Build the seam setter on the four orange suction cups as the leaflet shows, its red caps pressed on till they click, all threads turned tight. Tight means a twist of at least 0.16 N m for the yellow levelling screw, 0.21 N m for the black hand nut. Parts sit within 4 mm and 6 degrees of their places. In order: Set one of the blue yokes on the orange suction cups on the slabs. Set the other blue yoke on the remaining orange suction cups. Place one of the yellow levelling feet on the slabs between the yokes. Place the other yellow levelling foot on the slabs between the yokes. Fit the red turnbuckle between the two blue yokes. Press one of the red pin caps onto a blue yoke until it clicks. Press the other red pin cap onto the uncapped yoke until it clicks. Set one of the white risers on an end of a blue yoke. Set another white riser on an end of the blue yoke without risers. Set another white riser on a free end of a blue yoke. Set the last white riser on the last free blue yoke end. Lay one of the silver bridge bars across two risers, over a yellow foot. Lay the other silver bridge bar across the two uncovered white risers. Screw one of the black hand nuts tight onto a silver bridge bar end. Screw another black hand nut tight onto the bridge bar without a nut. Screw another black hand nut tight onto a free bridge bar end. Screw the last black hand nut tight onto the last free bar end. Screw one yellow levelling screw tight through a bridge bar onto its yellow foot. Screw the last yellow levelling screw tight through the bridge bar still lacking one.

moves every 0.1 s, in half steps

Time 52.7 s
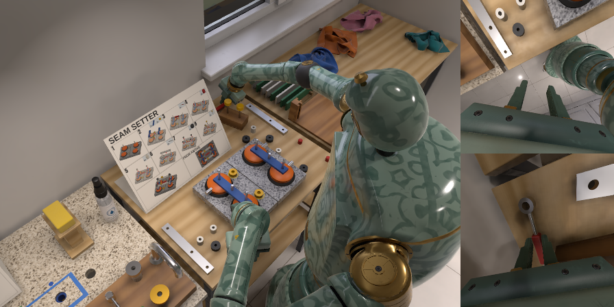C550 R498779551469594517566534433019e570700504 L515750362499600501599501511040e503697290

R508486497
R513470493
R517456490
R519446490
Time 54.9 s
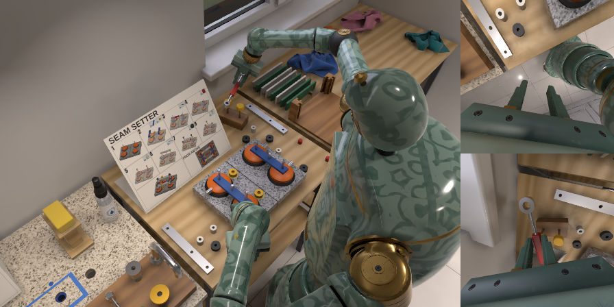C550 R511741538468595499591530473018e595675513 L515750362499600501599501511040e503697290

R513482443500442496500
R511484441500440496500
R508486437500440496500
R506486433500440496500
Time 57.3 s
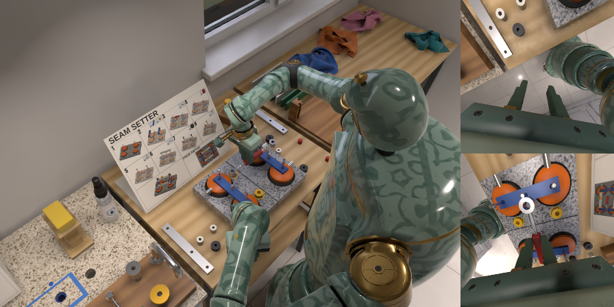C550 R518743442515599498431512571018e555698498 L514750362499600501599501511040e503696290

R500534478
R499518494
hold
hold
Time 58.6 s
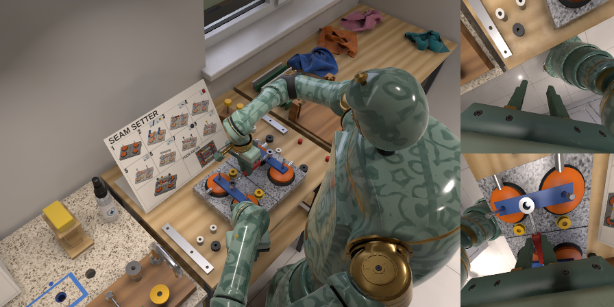C550 R517751439515599498428512569018e555704495 L515750362499600501599501511040e503696289

R500514500
R500528500
R502528500
R502518500500500500510
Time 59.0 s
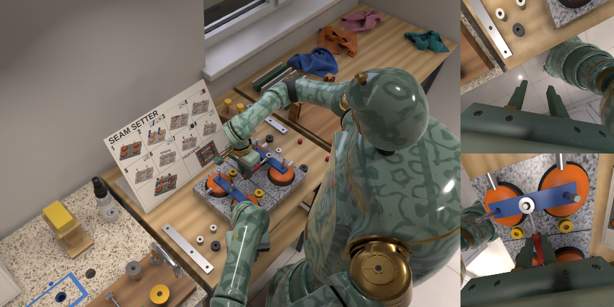C550 R517756439515599498428513569020e557707494 L515750362499600501599501511040e503696289

R502508500
R500502500
hold
hold
hold
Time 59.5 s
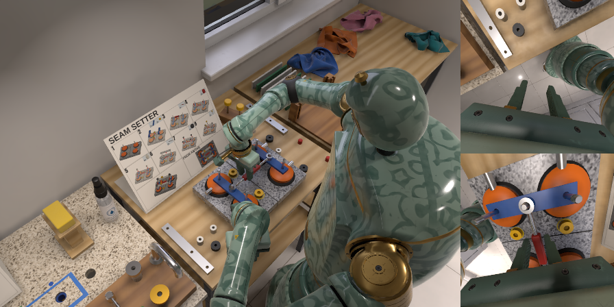C550 R517757439516599498428513569028e557708494 L515750362499600501599501511040e503696289

R502482500
R502462500
R500438500502500502500
R498424500503500506500e483456514
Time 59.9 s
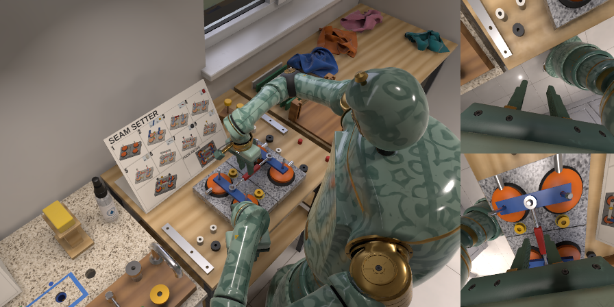C550 R517747439514599499428511569028e555703496 L515750362499600501599501511040e503696289

R498438500501500514500e495472513
R496464500502500520500
R496482500502500520500
R498490500501500514500
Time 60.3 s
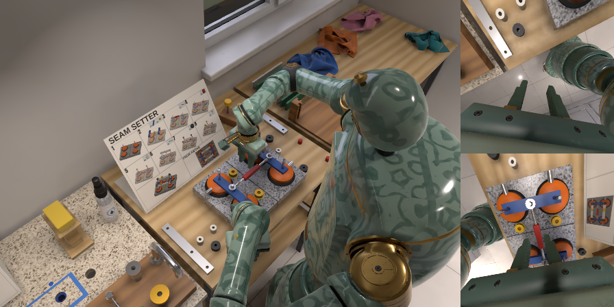C550 R516740439501600500427500569028e555699498 L515750362499600501599501511040e503697290

R500496500501500506500
R500500500500500502500
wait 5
R502500500
hold
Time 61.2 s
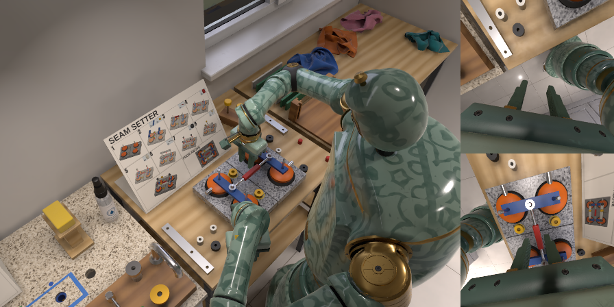C550 R517740439499600500427499569028e556699498 L515750362499600501599501511040e503697290

hold
hold
B500500496
B499501484
B497501467
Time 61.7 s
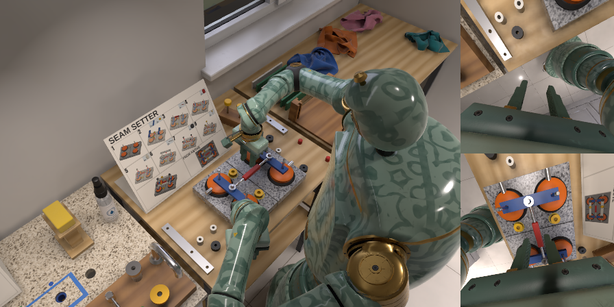C550 R519740441499600500430499571028e559699499 L514750364499600501600501508040e502697291

B496502452
B496503441
B496503435
B495502435
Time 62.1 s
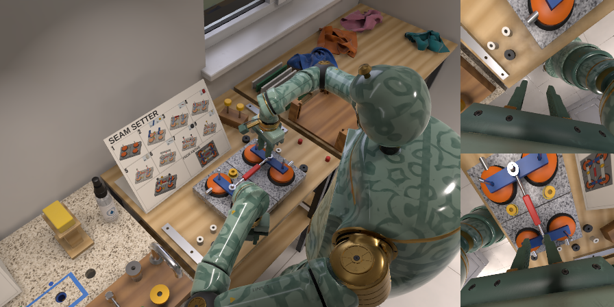C550 R534740453499600501444499583028e582699502 L516750378500600501599501490040e491697307

B495502441
B496502451
B498502466
R498500498 B499501483
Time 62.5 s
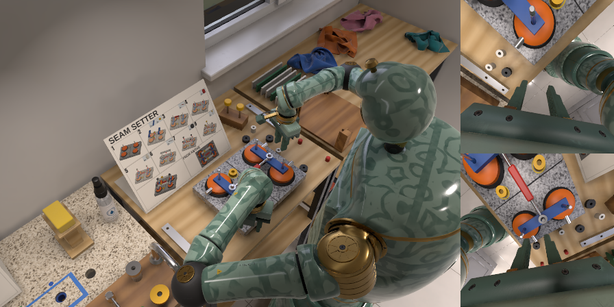C550 R547740459499600501455499589028e603699502 L519750387500600501597501477040e483697322

hold
hold
hold
hold
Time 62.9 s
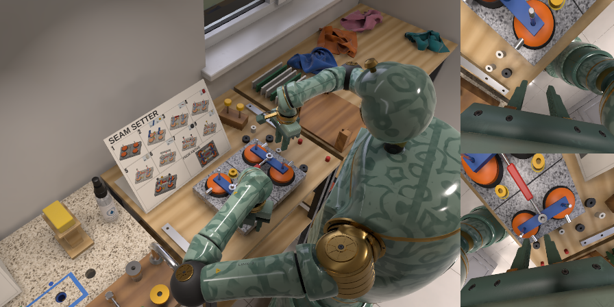C550 R547740459499600501455499589028e604699501 L519750387500600501597501477040e483697323

R500480500 L479498494
R506464501500502500503 L457498486
R531480511502508496500 L432498478
R558510521501514494500 L413498474
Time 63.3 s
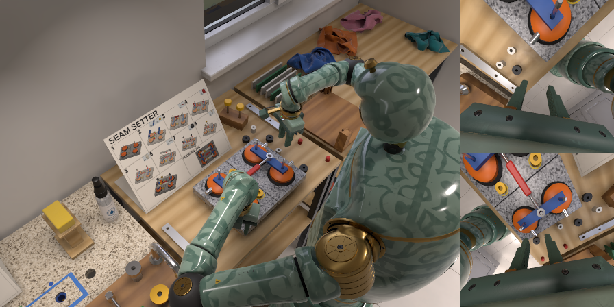C550 R551736461501600501459499591031e606695503 L507750384500600501597500477040e483695316

R575534527501518492500 L407498473498500500500
R579546529503518492500 L411498472
R579550531503518492500 L426496479
R579550531501520490500 L450498485500500500500
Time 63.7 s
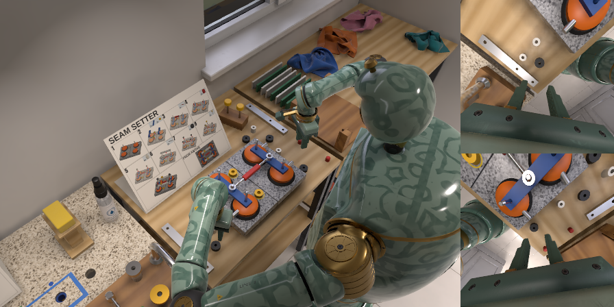C550 R568746467507600502472500596031e624694504 L489750379500600500597500476040e484693306

R581552531501520490500 L475498492
R581552529503520492500
R579550529503520492500
R579552529501518492500
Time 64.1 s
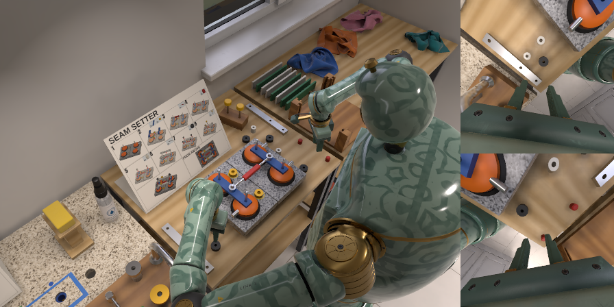C550 R585758474514599502487500599031e640687502 L487750378500600500597500476040e484693305

R575552527501518492500
R565552524501516492500
R542544516502510496500
R517532506
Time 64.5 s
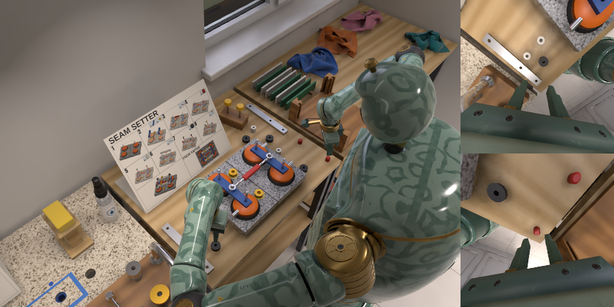C550 R597769478518598501496499600031e647681501 L487750378500600500597500476040e484693305

R504518502
R500506500500500498500
hold
hold
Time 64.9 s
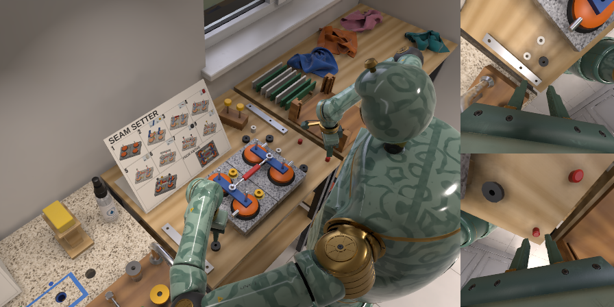C550 R597770478519598501496499600031e647683501 L487750378500600500597500476040e484693305

hold
R506512497
R510526497
R510538497
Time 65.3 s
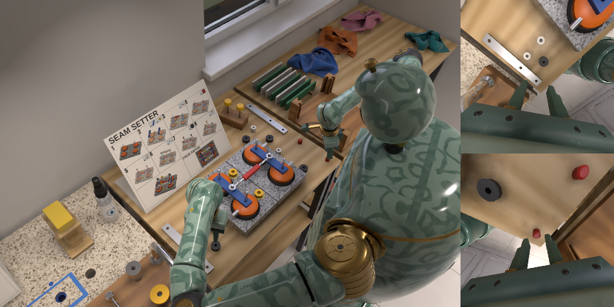C550 R598774478519598501496500600031e647684500 L487750378500600500597500476040e484693305

R506542497
R502530500
R500516500
hold
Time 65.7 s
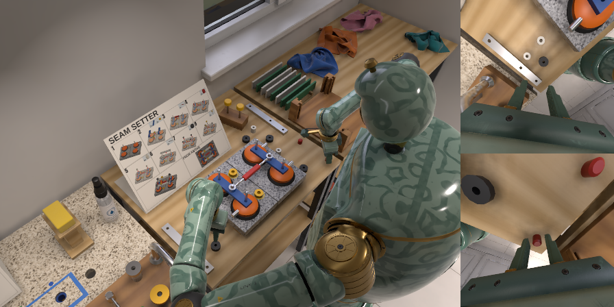C550 R599780478519598501496500600031e646688500 L487750378500600500597500476040e484693305

R502502500
R502500500500502502478
hold
R500500498500500500500
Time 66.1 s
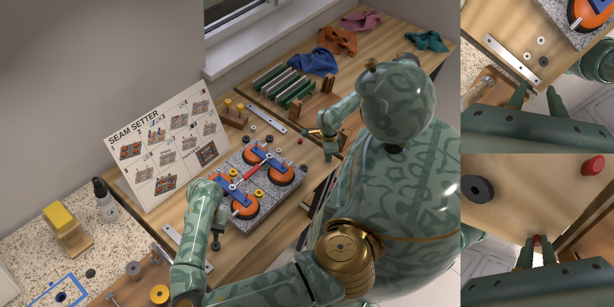C550 R599780478518598501497499600017e646688500 L487750378500600500597500476040e484693305

hold
hold
hold
R498478496
R491456489
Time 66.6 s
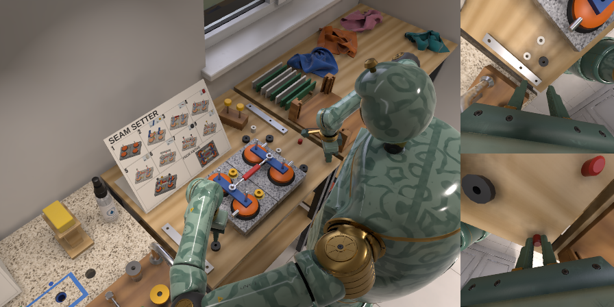C550 R599778477519598501497500600017e646687500 L487750378500600500597500477040e484693305

R473450466
R450454442
R439464429
R435472424
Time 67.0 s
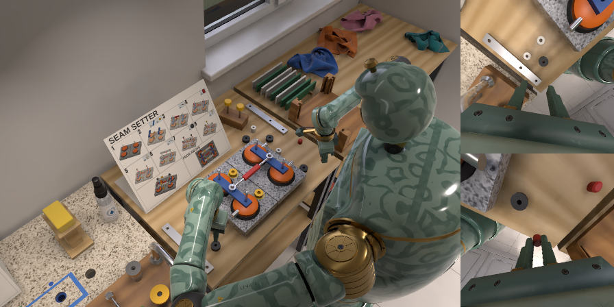C550 R589769467518598501497499600017e639694501 L487750378500600500597500477040e484693305

R434474422
R434474422
R431474426
R427474430
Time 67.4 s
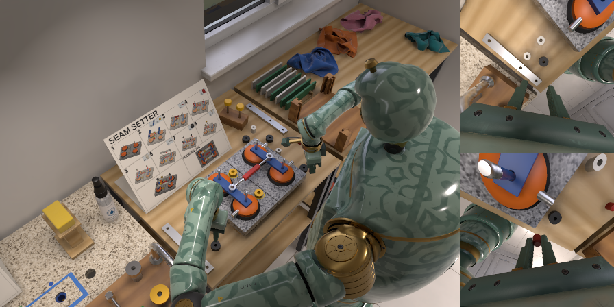C550 R574763450518598501497499600017e618708498 L487750378500600500597500476040e484693305

R422474437500500498500
R418472441
R415472448e391498468
R411472454e402494463
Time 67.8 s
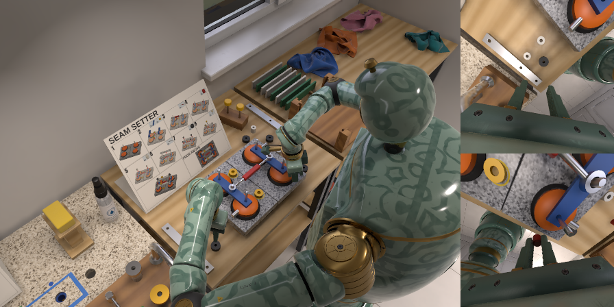C550 R556757437519598502497499600017e591709493 L487750378500600500597500476040e484693305

R408472462e410488462
R405474469e418482461
R401474475e426480459
R400474481e432480456
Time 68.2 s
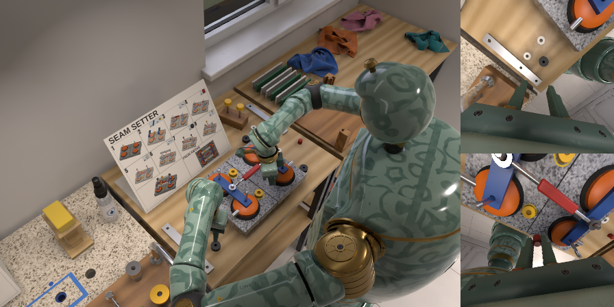C550 R535751430520598501497499600017e572706484 L487750378500600500597500476040e484693305

R400474483e437480454
R400476485500500504500e441480449
R402478485e445482445
R408484486e450486442
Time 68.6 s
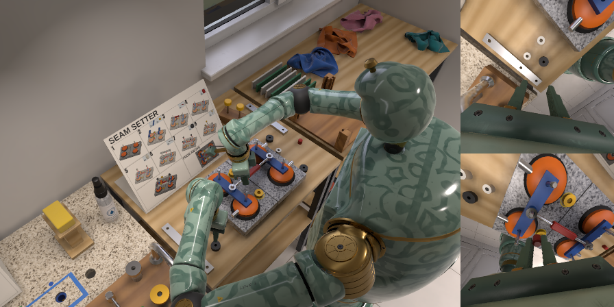C550 R514746426520598501497499600017e558701472 L487750378500600500597500477040e484693305

R439502492e472502454
R470520499
R492518503
R500508502
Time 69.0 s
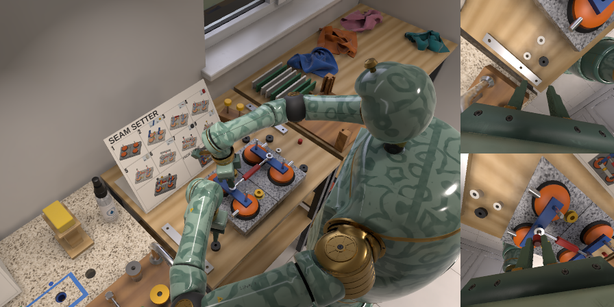C550 R505748425519598501497499600017e554702465 L487750378500600500597500477040e484693305

hold
hold
hold
R504506504
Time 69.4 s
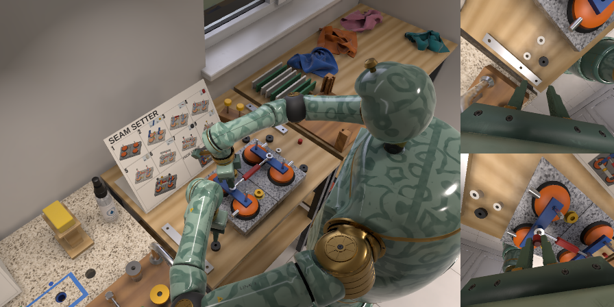C550 R505748425518598501497499600017e554702465 L487750378500600500597500476040e484693305

R507512507
R505516506
R502516502
hold
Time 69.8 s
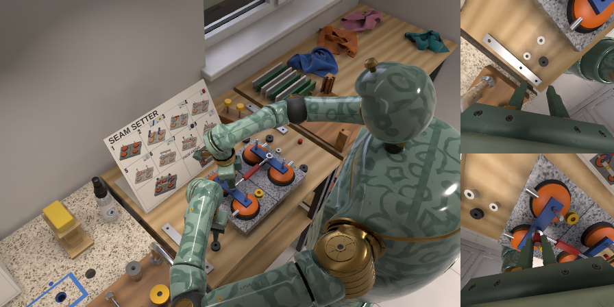C550 R506751426519598501497499600017e556704465 L487750378500600500597500476040e484693305

R500502500
hold
hold
R502506500
R502514500
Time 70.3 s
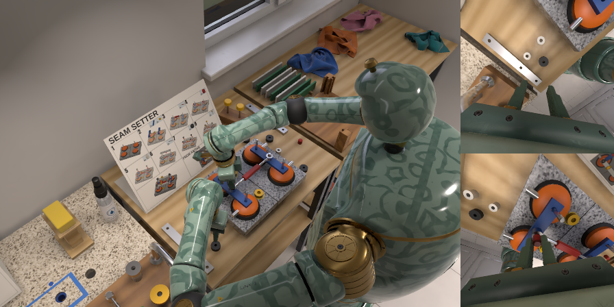C550 R506752426519598501497499600017e556705465 L487750378500600500597500477040e484693305

R500516500
R500516500
R500524500
R500530500
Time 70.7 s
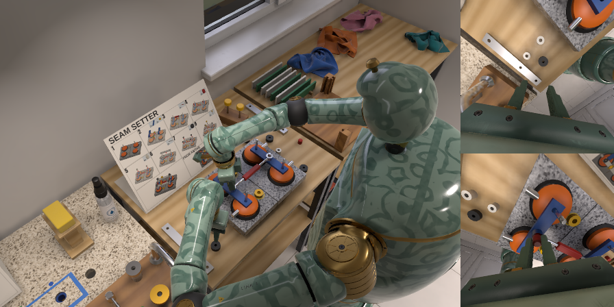C550 R506754426519598501497499600017e556706464 L488750378500600500597500476040e484693305

hold
hold
R502514500
R502506500
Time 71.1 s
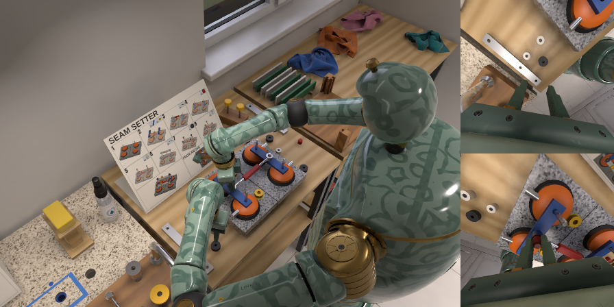C550 R505755426519598501497499600017e556706464 L488750378500600500597500476040e484693305

R502498500
R502492500
hold
hold
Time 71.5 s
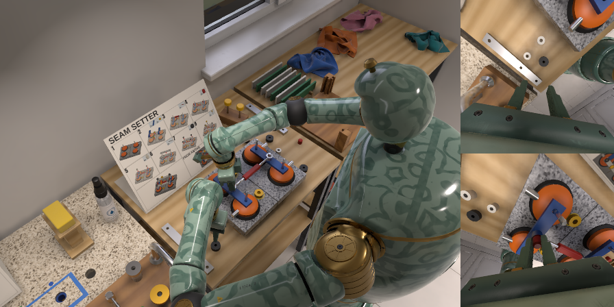C550 R506754426518598501497499600017e556706465 L487750378500600500597500477040e484693305

R500496500
R500496500
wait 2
R500500500
R500504500500500500511
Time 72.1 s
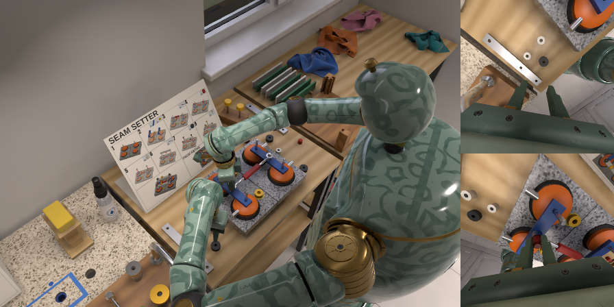C550 R505754426518598501497499600017e556706465 L487750378500600500597500477040e484693305

hold
hold
hold
hold
hold
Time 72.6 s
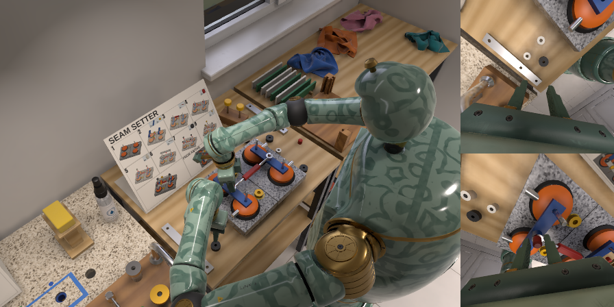C550 R505754426518598501497500600028e556706465 L487750378500600500597500476040e484693305

R500478500e496490502 L495512507500500500494
R504454504e493474515 L487528515
R522448524500502500500e510468543 L480546526
R544458546500506502503e532474567 L473558535
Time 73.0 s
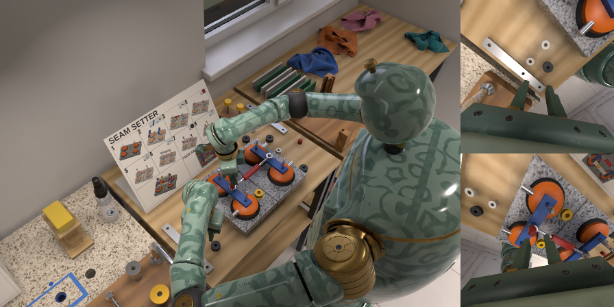C550 R508746430517598501498499600028e557702469 L484757382501600500597499476034e485696309

R560478565500508504500e555490577 L473562537
R569500574500508504500e573506576 L477558530
R573512576500508504500e585514570 L484544520
R573512576500508504500e590514564 L493528509
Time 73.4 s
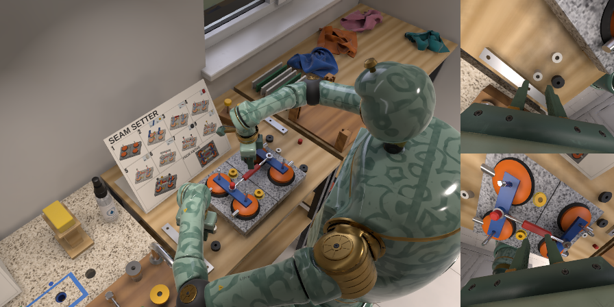C550 R523746446513599501504499600031e571702485 L480769388501600500597499476034e486704316

R573512576498508504500 L498514502
R571512576498508504500
R572512578500508504500
R571512576502508504500e605504532
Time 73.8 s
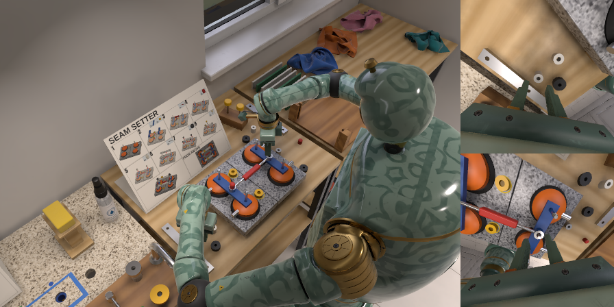C550 R539748462509600499510500599031e593704497 L479770388500600500597500476034e487705316

R571512576501508506500e609502524
R571512576501508506500e610492520
R571512576502508504500e608482516
R569512576502508504500e603472510
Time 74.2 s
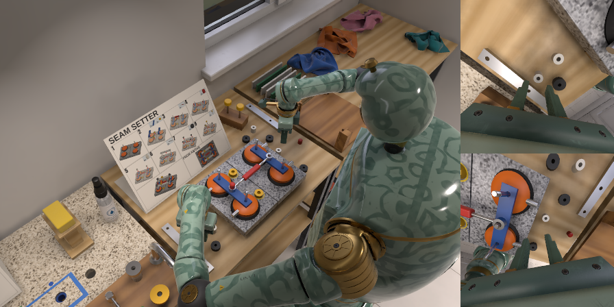C550 R554751479505600500516499599031e617702501 L480770388500600500597500476034e487705316

R571512576501508506500e603462504
R569512576501508506500e599446503
R567522572503508506500
R560534565502508504500
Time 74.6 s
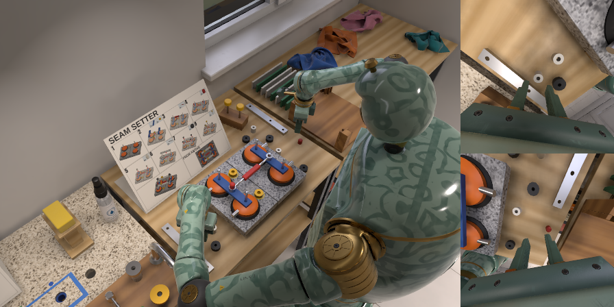C550 R569755495501600500522500598031e638691502 L480770388500600500597500476034e487705316

R542554546500504504500
R525570528500502502500
R513562513
R504542502
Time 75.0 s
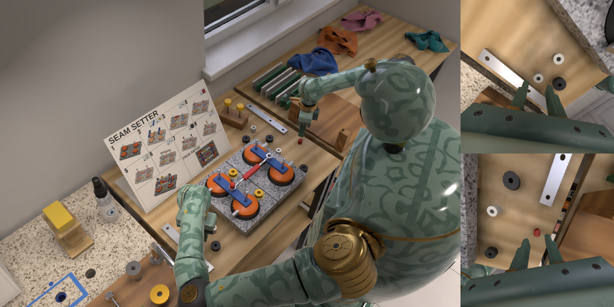C550 R574768501500600500523500597031e643690500 L479770388500600500597500476034e487705316

R500520498
R500506498
L500498500500498500500
hold
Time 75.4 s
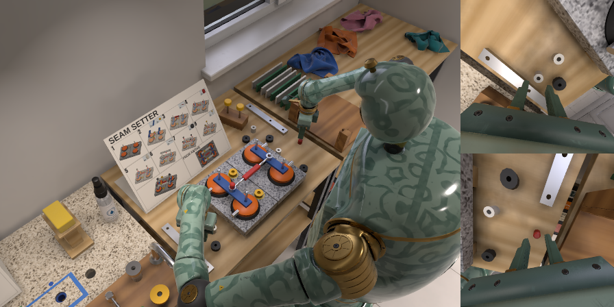C550 R574770501500600500523500597031e643691500 L479770388500600500597500477034e487705316

hold
L502500498
hold
hold
R502514498 L500500500
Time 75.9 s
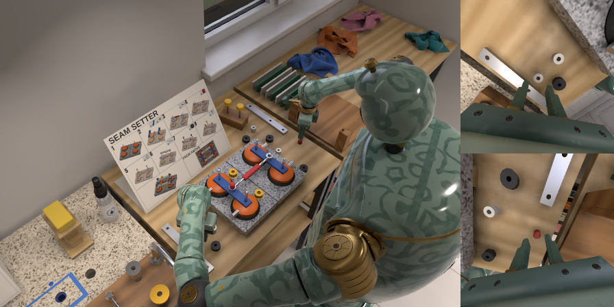C550 R574770501500600500523500597031e643691500 L480770388500600500597500477034e487705316

R506528495
R506540495
R502544498
R500532500
